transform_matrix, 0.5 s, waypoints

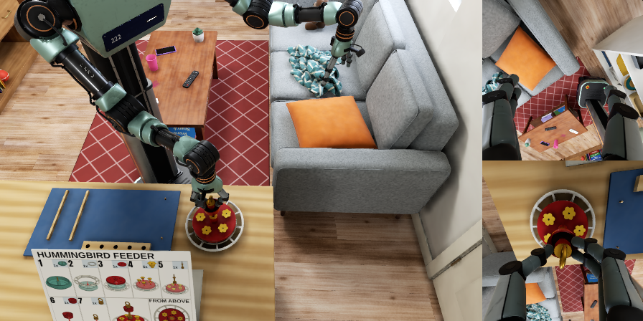R 597 -179 173, 0 0 -100, -80 -60 0, 27, tips 0 -23 145, 12 21 146, -12 21 146. L 599 485 276, 0 0 -100, 0 -100 0, 126, tips 0 75 145, 12 -74 147, -12 -74 147. Base. Camera 1045 -491 1111, -42 43 -80, 74 67 -3
right matrix: 0.600 -0.800 -0.002 0.597 -0.800 -0.600 -0.001 -0.179 0.000 0.002 -1.000 0.173; gripper: 0.027; thumb: 0.000 -0.023 0.145; index: 0.012 0.021 0.146; middle: -0.012 0.021 0.146
left matrix: 1.000 0.003 0.000 0.599 0.003 -1.000 0.003 0.485 0.000 -0.003 -1.000 0.276; gripper: 0.126; thumb: 0.000 0.075 0.145; index: 0.012 -0.074 0.147; middle: -0.012 -0.074 0.147
base: 0.000 0.000 0.000

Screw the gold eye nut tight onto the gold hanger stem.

right matrix: 0.993 0.122 -0.005 0.595 0.122 -0.993 0.000 -0.177 -0.005 0.000 -1.000 0.173; gripper: 0.029; index: 0.012 0.023 0.146; middle: -0.012 0.022 0.146
left matrix: 1.000 0.005 0.001 0.599 0.005 -1.000 0.003 0.485 0.001 -0.003 -1.000 0.276
